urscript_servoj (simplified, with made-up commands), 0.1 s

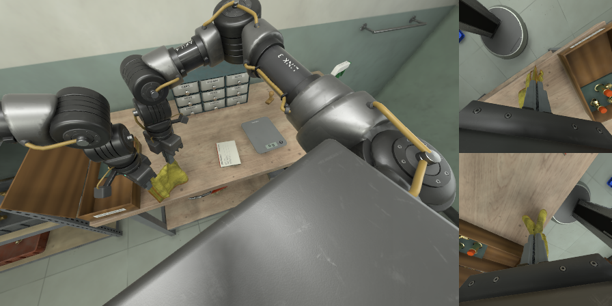R joints 99 12 -105 102 -68 10 65, 477 -46 1074, -6 13 -99, -90 -43 0, 2. L joints 105 4 -110 111 -70 9 131, 428 53 1075, -3 5 -100, 90 43 0, 2. Torso joints 873. Base. Camera 109 -41 1557, 46 -33 -83, -59 -81 0
right: servoj([1.7348, 0.2065, -1.8355, 1.7825, -1.1785, 0.1709, 1.1386])
right: rq_move(251)
left: servoj([1.8243, 0.0781, -1.9136, 1.9390, -1.2215, 0.1605, 2.2814])
left: rq_move(251)
set_torso([0.873])
set_base([0.000, 0.000, 0.0000])

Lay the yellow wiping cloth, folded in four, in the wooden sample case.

right: servoj([1.7001, 0.1721, -1.7697, 1.9396, -1.1646, 0.0605, 1.5757])
right: rq_move(255)
left: servoj([1.8585, 0.1211, -1.9586, 2.0770, -1.2316, 0.1468, 2.0945])
left: rq_move(255)
set_torso([0.875])
set_base([0.000, 0.000, -0.0003])
